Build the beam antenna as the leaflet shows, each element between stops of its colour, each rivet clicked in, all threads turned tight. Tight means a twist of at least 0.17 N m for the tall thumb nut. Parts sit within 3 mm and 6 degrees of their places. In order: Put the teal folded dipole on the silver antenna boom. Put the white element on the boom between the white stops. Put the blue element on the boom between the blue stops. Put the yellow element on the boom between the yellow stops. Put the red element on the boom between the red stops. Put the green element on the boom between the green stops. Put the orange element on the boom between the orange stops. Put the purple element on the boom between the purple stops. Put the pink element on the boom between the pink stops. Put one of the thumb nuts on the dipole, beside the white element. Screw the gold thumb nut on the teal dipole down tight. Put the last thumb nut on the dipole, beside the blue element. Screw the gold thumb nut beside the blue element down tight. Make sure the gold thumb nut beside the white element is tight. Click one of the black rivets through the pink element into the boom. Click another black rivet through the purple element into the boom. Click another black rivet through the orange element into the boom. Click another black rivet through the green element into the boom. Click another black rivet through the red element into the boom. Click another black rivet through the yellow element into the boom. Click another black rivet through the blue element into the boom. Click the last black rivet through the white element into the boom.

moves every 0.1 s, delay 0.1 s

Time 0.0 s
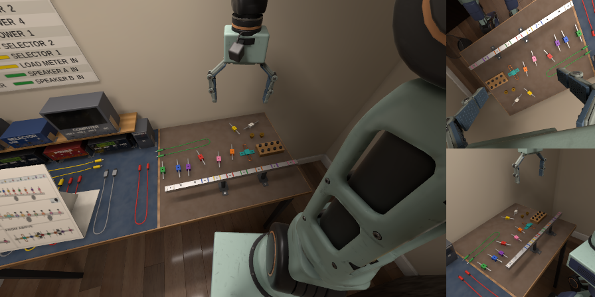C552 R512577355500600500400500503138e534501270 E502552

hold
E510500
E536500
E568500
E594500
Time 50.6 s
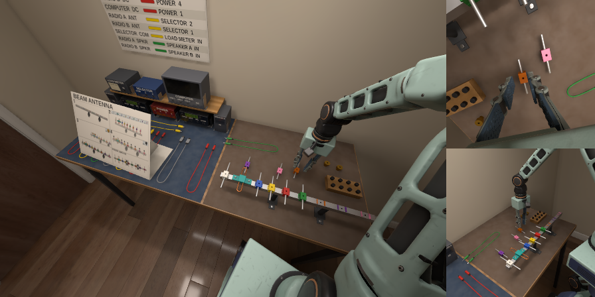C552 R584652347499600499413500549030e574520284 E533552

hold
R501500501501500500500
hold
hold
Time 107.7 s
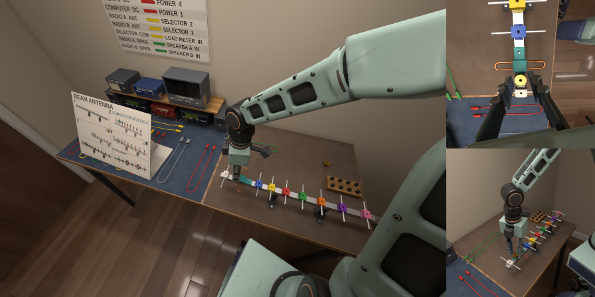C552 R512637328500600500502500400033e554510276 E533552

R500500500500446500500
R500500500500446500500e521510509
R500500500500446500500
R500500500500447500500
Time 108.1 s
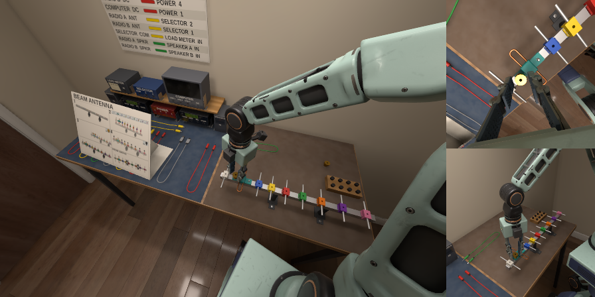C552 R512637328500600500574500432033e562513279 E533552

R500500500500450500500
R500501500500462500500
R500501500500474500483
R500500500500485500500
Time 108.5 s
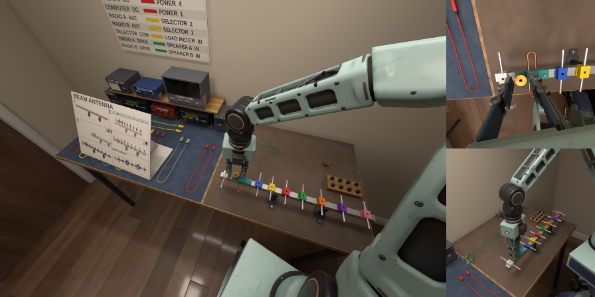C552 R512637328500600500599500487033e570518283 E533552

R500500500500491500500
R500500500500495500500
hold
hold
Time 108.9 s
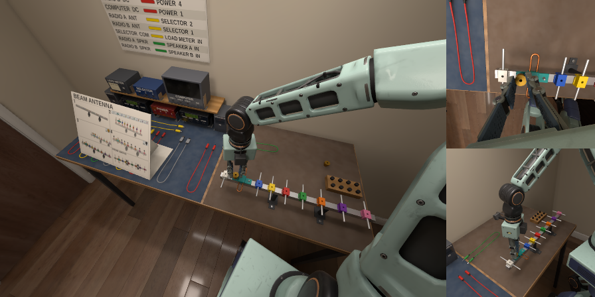C552 R512637328500600500600500504022e572519284 E533552

R500500500500500500492
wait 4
R500502500
hold
hold
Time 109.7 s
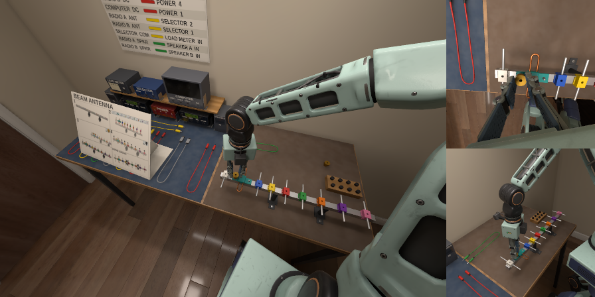C552 R512637328500600500600500504022e571519285 E533552

R500502500500522500500
R500502500500545500500
R500502500500553500500
R500502500500554500500
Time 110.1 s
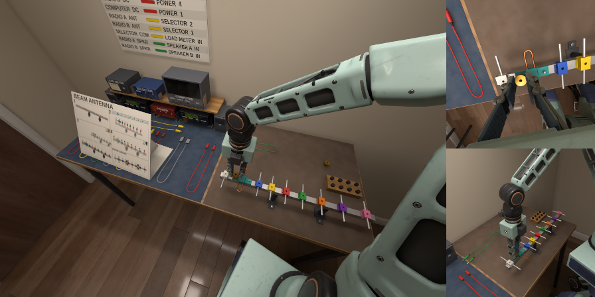C552 R512637328500600500596500473022e568517283 E533552

R500502500500554500500
R500502500500554500500
R499502500500554500500
R499501500500553500500
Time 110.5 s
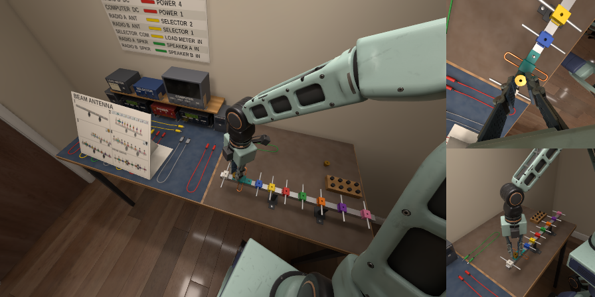C552 R512637328499600500539500408022e559512278 E533552

R499501500500553500500
R499501501500555500500
R499501501500553500500
R499501501500554500500
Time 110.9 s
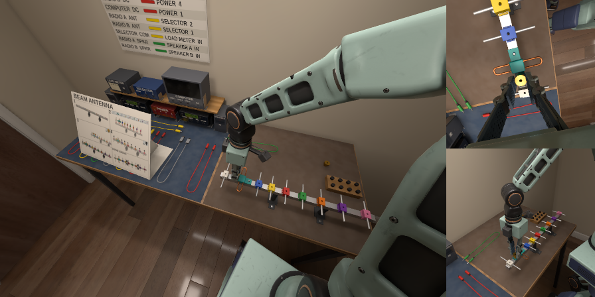C552 R512637328499600500461500408022e552509275 E533552

R499501501500552500500
R499501501500553500500
R499501501500553500500
R499501501500554500500
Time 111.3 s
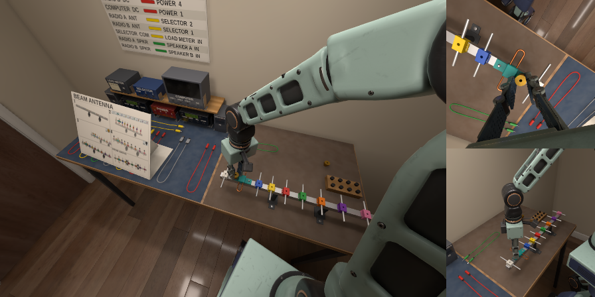C552 R512637328500600500407500463022e546508273 E533552

R500501501500554500500
R500501501500552500500
R500501501500544500500
R500501501500535500500
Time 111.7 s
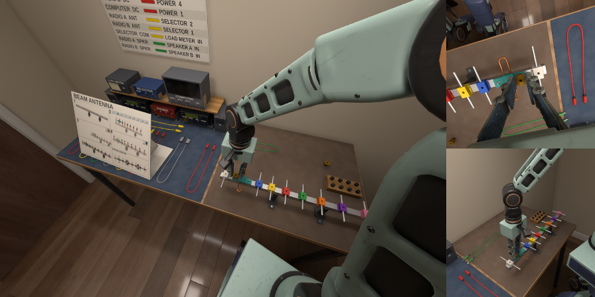C552 R512637328500600500408500538022e542507271 E533552

R500501501500531500500
R500501501500528500500
R500501501500517500500
R500501501500506500500
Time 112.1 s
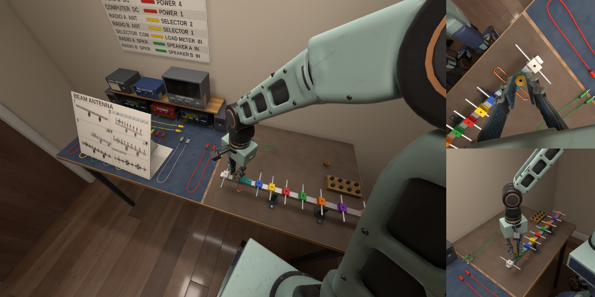C552 R512638328500600500432500573022e540507271 E533552

hold
hold
R500501501501508500500
R500501501501514500500
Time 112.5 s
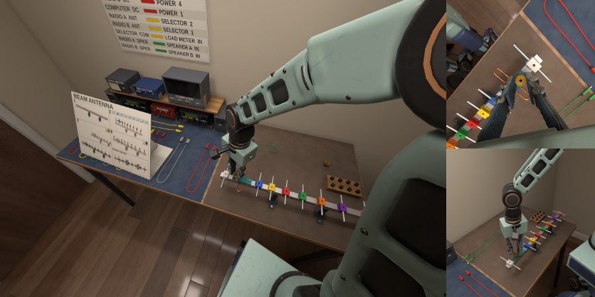C552 R512638328500600500435500576022e539507271 E533552

R500501501500511500500
hold
hold
R500500500500500500500
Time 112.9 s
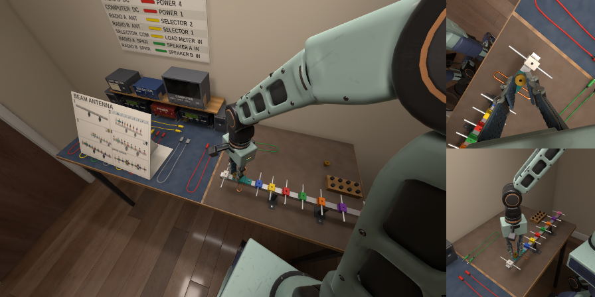C552 R512638328500600500445500583022e539507270 E533552

hold
hold
hold
R500500500500500500510
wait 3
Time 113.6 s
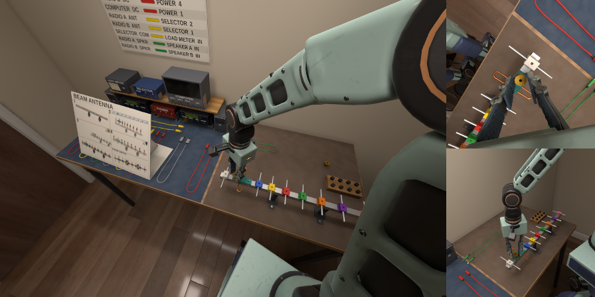C552 R512638328500600500445500583032e539507270 E533552

hold
R500492500
R501481501500499500504
R512476504500497500500
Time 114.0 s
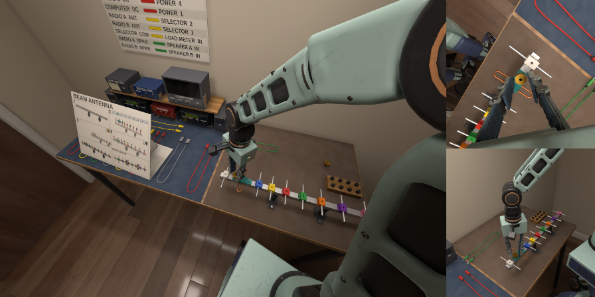C552 R512635328500600500445500583032e539507269 E533552

R527478507500495500500
R540487510500493500500
R548495512500491500500
R551501513500491500500
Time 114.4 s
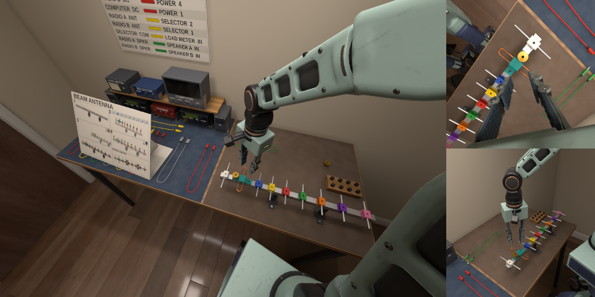C552 R525627331500600500437500578036e542504264 E533552

R553505513500492499500
R551509513500492499500
R551511513500491499500
R551513513500491499500
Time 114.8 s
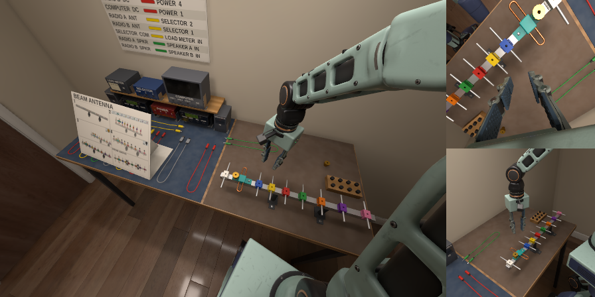C552 R544629337500600500429500571036e549506267 E533552

R550514512500491499500
R551515513500491500500
R550515513500491500500
R550515513501491499500
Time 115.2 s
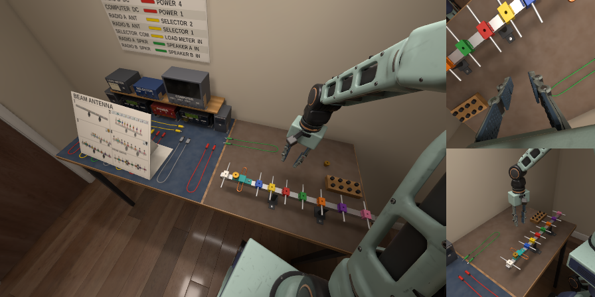C552 R566635342499600500420500560036e557510275 E533552

R549515513501492499500
R550515513501492499500
R550515513500491499500
R549514512500491499500
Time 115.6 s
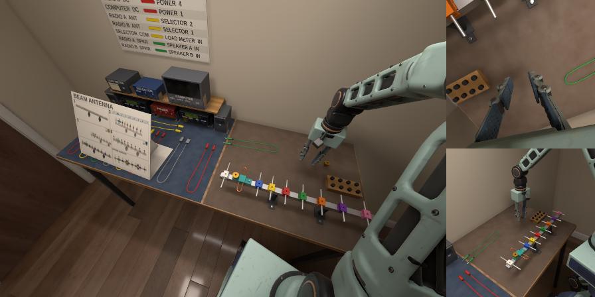C552 R590643349500600500412500548036e569517282 E533552

R550515512500491500500
R548515512501492500500
R547514512501492499500
R538511510501494499500
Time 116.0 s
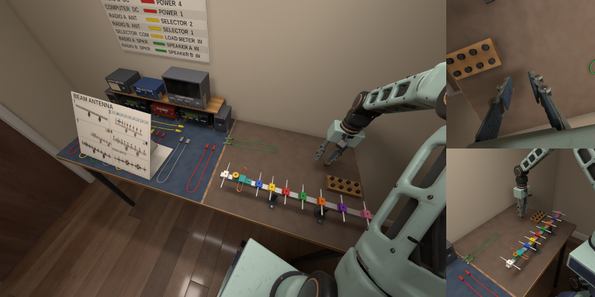C552 R612649355499600500407499536036e581527289 E533552

R525508507500496499500
R513504504
hold
hold
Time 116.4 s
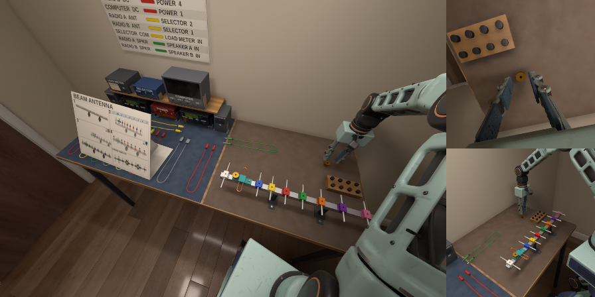C552 R622652357500600500405500531036e588535292 E533552

hold
R501507502
R502514504
R502517504
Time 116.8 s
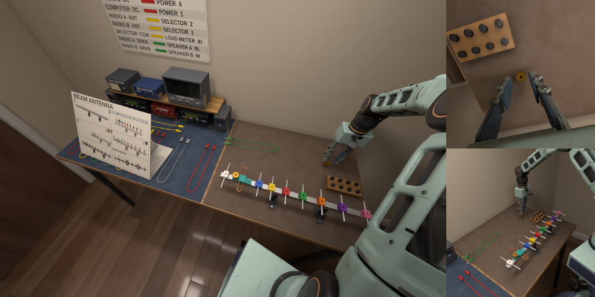C552 R622653358500600500405500531036e588535292 E533552

R501515502
R500513501
R499512500
hold
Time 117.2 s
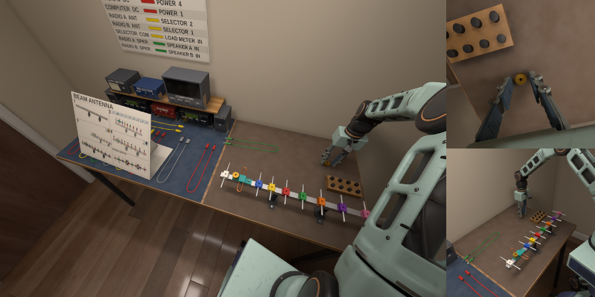C552 R622660359500600500405500531036e590539295 E533552

R500502500
hold
R500500500500500500480
hold
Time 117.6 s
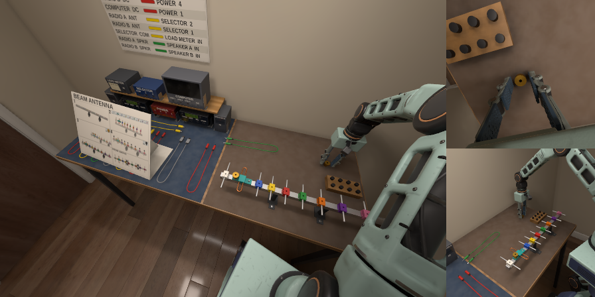C552 R622662359500600500405500531036e590540295 E533552

hold
hold
hold
hold
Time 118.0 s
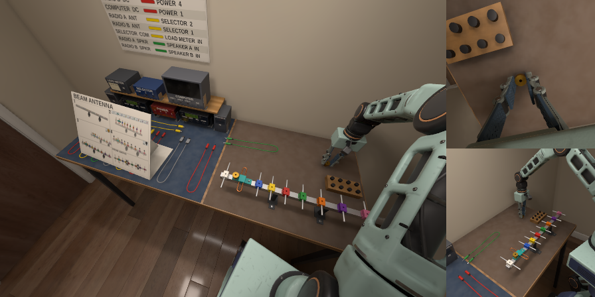C552 R622662359500600500405500531023e590540295 E533552

hold
R500500500500500500490
hold
hold
hold
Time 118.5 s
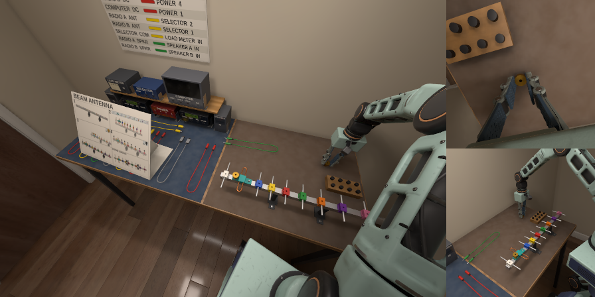C552 R622662359500600500405500531023e590540295 E533552

hold
R499491499
R495482498
R483478494
R470481490
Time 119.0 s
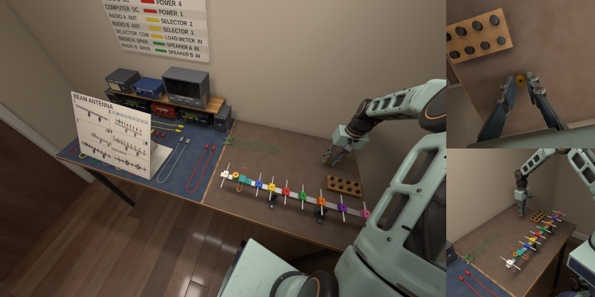C552 R621657358500600500405500531023e589537294 E533552

R460481487
R455480485
R454480484
R453480484
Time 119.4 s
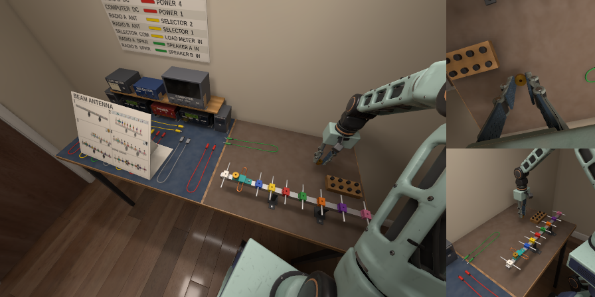C552 R603648352501600501405501531023e579525288 E533552

R454481484
R454481484
R454481485
R453480484
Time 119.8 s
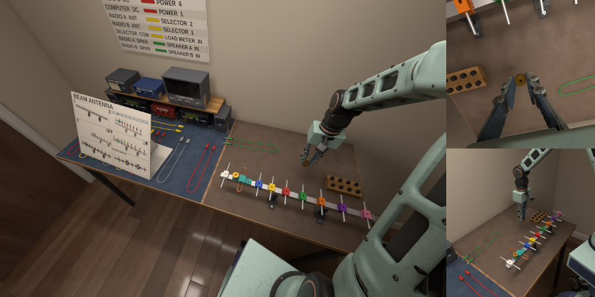C552 R583640344501600500405501531023e567515280 E533552

R455480484500499501500
R454480484
R454482484
R453483485
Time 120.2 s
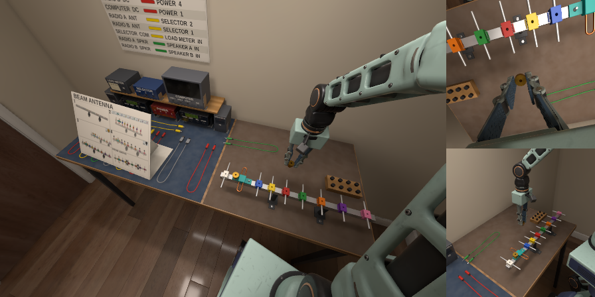C552 R563631337501600501405500530023e557507269 E533552

R452485484
R451489483
R451497483
R452504484
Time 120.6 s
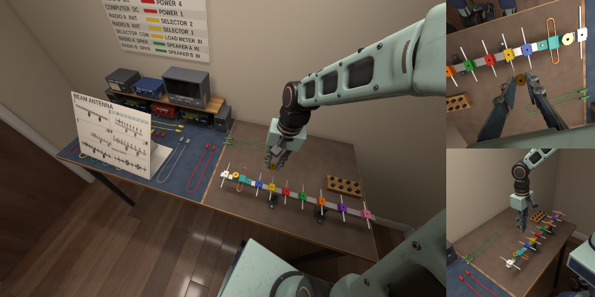C552 R545626331501600501405501530023e549503260 E533552

R459508487
R468510489
R480512493
R492511498
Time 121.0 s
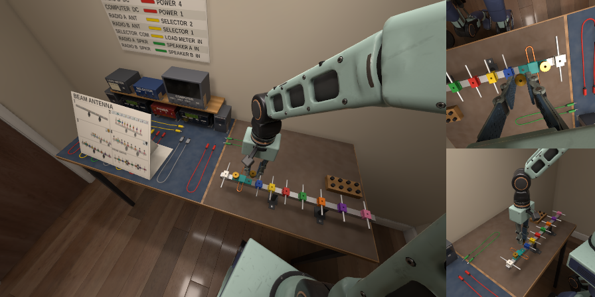C552 R526629324501600500405501530023e545503259 E533552

R498507500
R500502500
hold
hold
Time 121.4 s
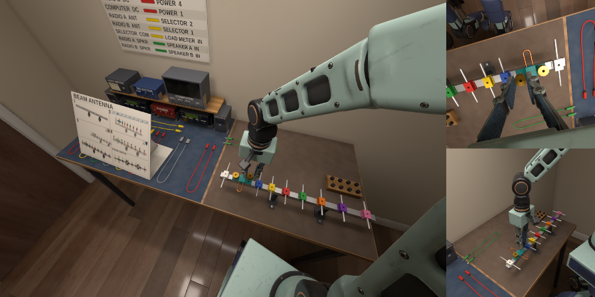C552 R525632324500600500405500530023e545503261 E533552

R500506500
R500512499
R500511500
R501505501
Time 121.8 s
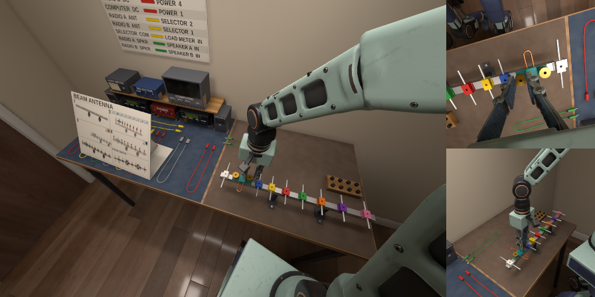C552 R525635323500600500405500530023e545504263 E533552

R501503501
R500503502
R500503501
hold
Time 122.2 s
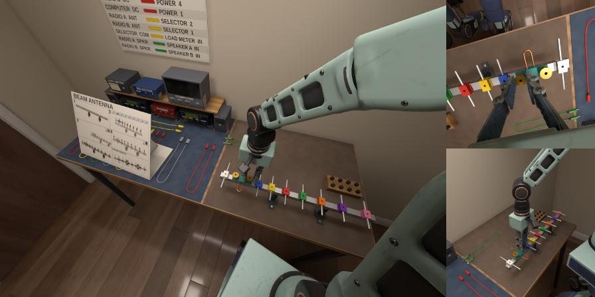C552 R525637324500600500405500530023e545505265 E533552

R500501501
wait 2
R500501501500522500500
R500501501500543500500
R500501501501552500500
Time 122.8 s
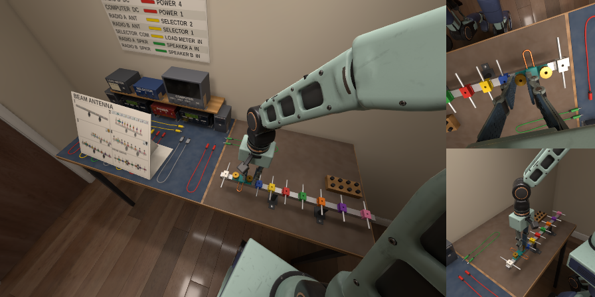C552 R525637324500600500409500541023e544505265 E533552

R500501501501552500500
R500501501501553500500
R500501501501553500500
R500501500501553500500
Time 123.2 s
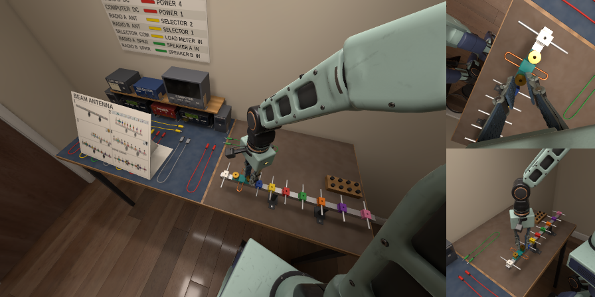C552 R525637324500600500463500593023e542505265 E533552

R500501500501552501500
R500501500500552501500
R500501500500551500500
R500501500500553500500
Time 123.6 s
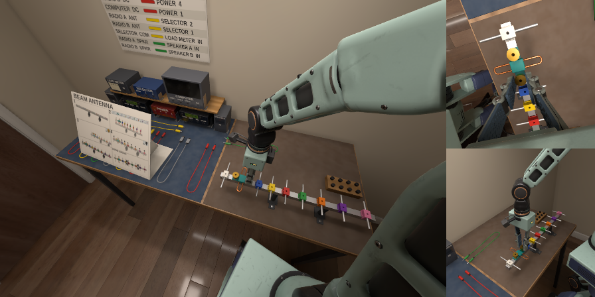C552 R525637324500600500531500595023e540504264 E533552

R500501500500548500500
R500501500500531500500
hold
hold
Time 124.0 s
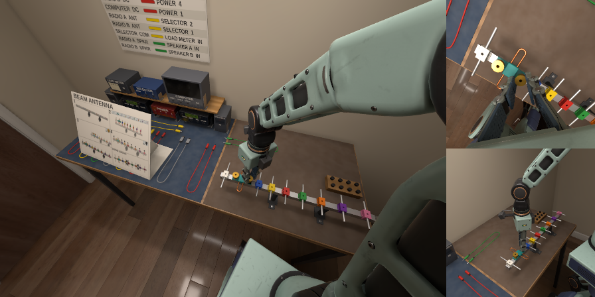C552 R525637324500600500586500551022e538504264 E533552

R500501500500500500500
hold
R500501500500499500511
R500501500500496500500
R500501500500490500500
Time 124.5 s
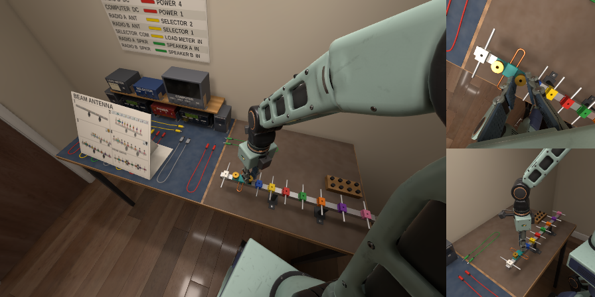C552 R525637324500600500588500548024e538504264 E533552

R500500500500473500500
R500500500500456500500
R500500500500449500500
R500500500500447500500
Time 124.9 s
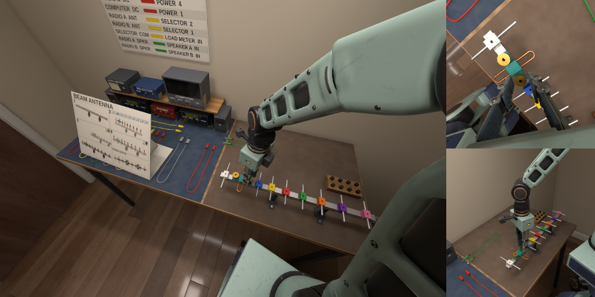C552 R525637324500600500555500583033e539505264 E533552

R500500500500447500500
R500500500500447500500
R500500500500447499500
R500500500500446499500
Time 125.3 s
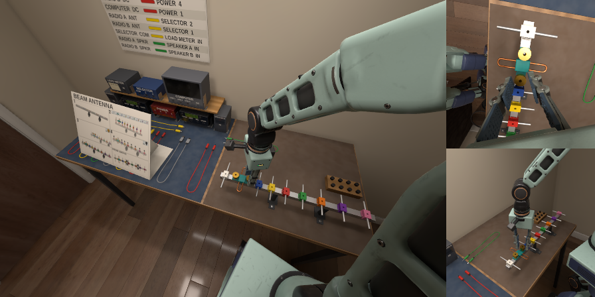C552 R525637324500600500479500598033e541505264 E533552

R500500500500446500500
R500500500499447500500
R500500500499447500500
R500500500500447500500e510501502
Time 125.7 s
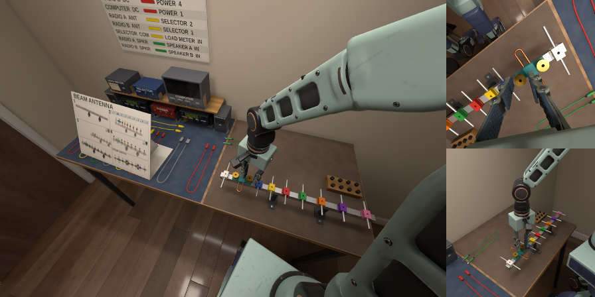C552 R525637324500600500420500561033e543505265 E533552

R501500500500447500500
R501500500500446500500
R500500500500447500500
R500500500500447500500
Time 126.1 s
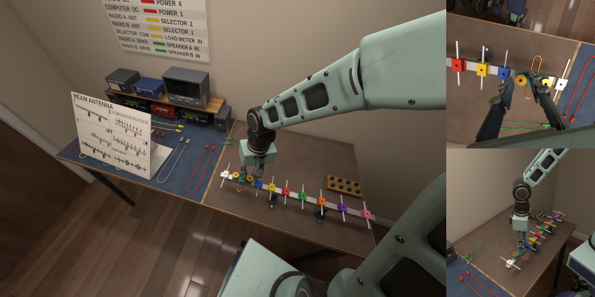C552 R525637324500600500403500476033e547505266 E533552

R500500500500446500500
R500500500500446500500
R500500500500447500500
R500500500499446500500
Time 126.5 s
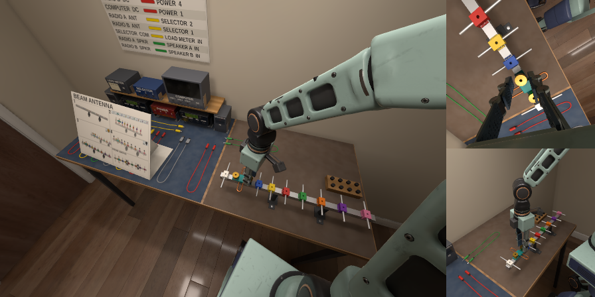C552 R525637324500600500450500413033e551505266 E533552

R500500500500447499500
R500500500500447500500
R500500500500447500500
R500501501500447500500
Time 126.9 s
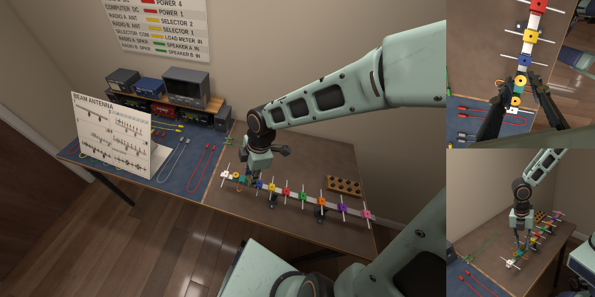C552 R525637324500600500528500404033e555506268 E533552

R500501500500446500500e518506506
R500500500500446500500
R500500500500447500500
R500500500500448500500
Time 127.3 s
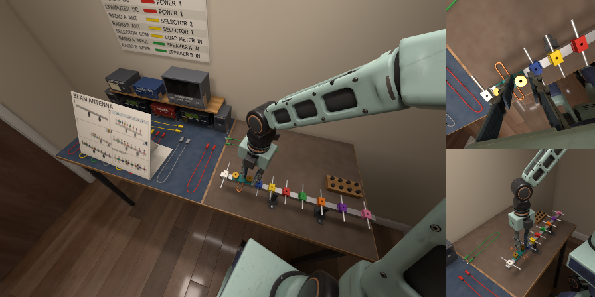C552 R525637324500600500589500454033e562509270 E533552

R500500500500447500500
R501500500500449500500
R500500500500462500500
R500501500500475500483
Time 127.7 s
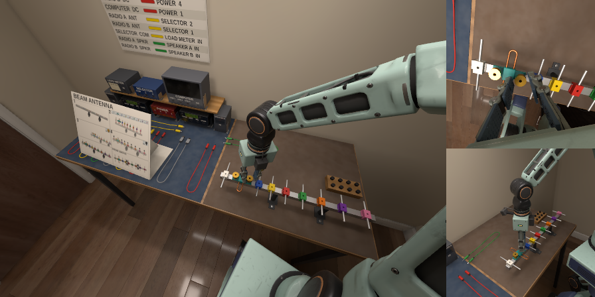C552 R525637324500600500596500527033e571512273 E533552

R500501500500485500500
R500500500500490500500
hold
hold
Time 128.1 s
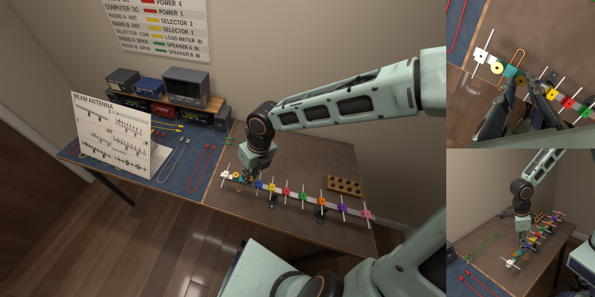C552 R525637324500600500588500547022e575514274 E533552

R501500500500500500500
R501500500500500500492
hold
hold
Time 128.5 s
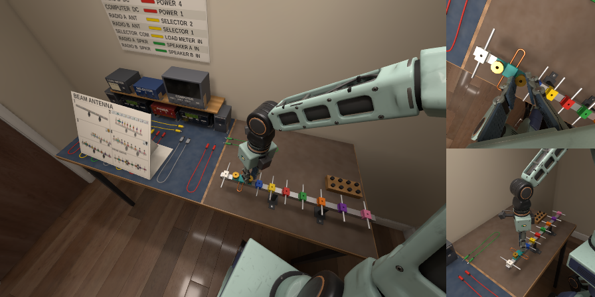C552 R525637324500600500588500548022e575515274 E533552

R501500500500523500500
R501500500500546500500
R500499500500555500500
R500499500500557500500
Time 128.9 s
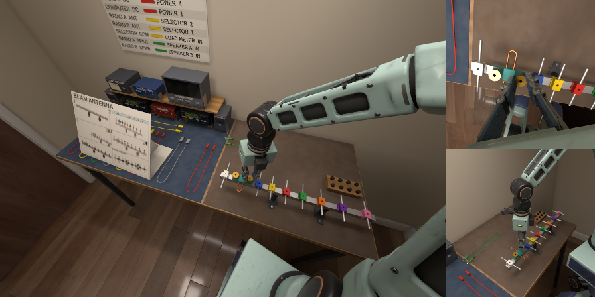C552 R525637324500600500600500507022e571512273 E533552

R500499500500557500500
R500499500500556500500
R500499500500555500500
R500499500500556500500
